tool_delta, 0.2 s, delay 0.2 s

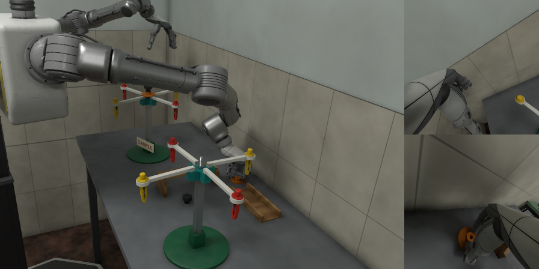R 176 696 1232, 0 100 0, 92 -1 -39, 12, tips 16 29 122, 18 68 124, 7 47 80, -11 43 72. L -163 274 1640, 0 100 0, -80 0 -60, 104, tips 9 10 133, 25 -112 135, 7 -113 135, -11 -113 131. Base. Camera 705, 2 39 92, 100 -5 0

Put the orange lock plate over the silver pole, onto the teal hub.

R499500482500500500488t500506499i501494498m500500497r500500497 L500500500 B500500500
